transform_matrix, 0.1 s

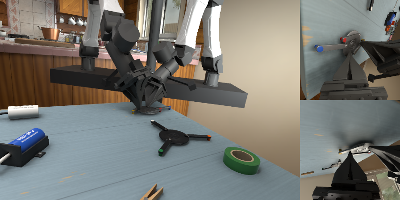R 415 22 20, 19 59 -78, -78 57 24, 0. L 364 50 16, 58 -50 -64, 59 -29 75, 0. Camera 954 105 196, -96 -9 -27, -12 99 11
right matrix: -0.591 -0.784 0.191 0.415 -0.569 0.572 0.591 0.022 -0.572 0.241 -0.784 0.020; gripper: 0.000
left matrix: 0.565 0.589 0.578 0.364 0.815 -0.289 -0.502 0.050 -0.129 0.754 -0.644 0.016; gripper: 0.000

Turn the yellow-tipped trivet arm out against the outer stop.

right matrix: -0.502 -0.851 0.155 0.410 -0.628 0.482 0.611 0.011 -0.595 0.209 -0.776 0.020
left matrix: 0.565 0.588 0.579 0.364 0.815 -0.288 -0.503 0.050 -0.129 0.756 -0.642 0.016
